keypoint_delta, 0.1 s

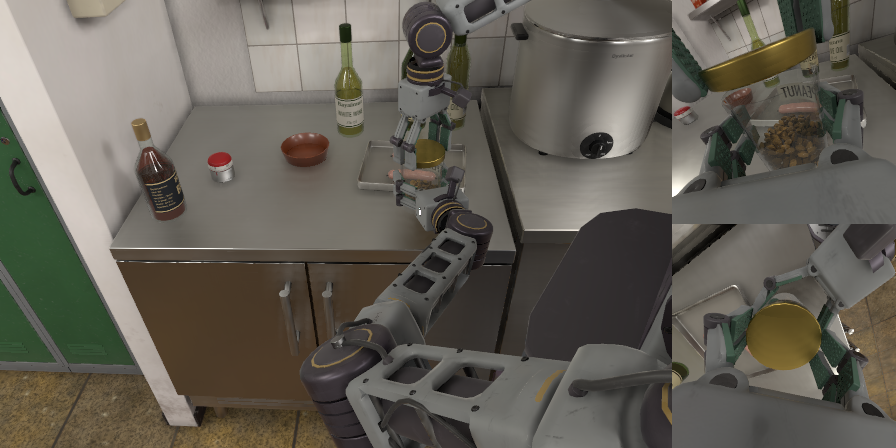R 130 549 866, 1 100 -1, -77 0 -64, 84. L 128 621 870, -21 14 97, 98 2 21, 83. Camera 703, -4 64 77, 100 7 0

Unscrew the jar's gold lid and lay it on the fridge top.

R502498500480500484519500517 L500499500477499494523500504
